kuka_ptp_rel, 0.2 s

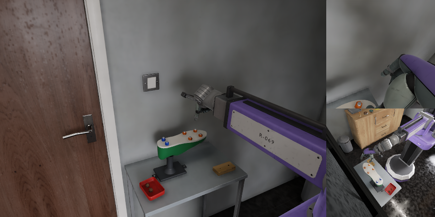R joints -1 92 46 -39 -53 73, 721 -69 310, 36 -2 -93, 56 -79 23, 40, tips 15 7 122, 15 90 122, 6 36 87, -8 31 78, -18 32 70. Torso joints 694. Base. Camera -53 488 755, 83 -39 -41, -43 -90 -2

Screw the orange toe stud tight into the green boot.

PTP_REL {A1 -0.13, A2 -0.01, A3 -9.6, A4 -1.82, A5 1.81, A6 2.24}
GRIP(55.0)
SET_thumb({thumb_x -0.1, thumb_y -6.2, thumb_z 0.1})
SET_index({index_x 0.1, index_y 6.7, index_z -0.7})
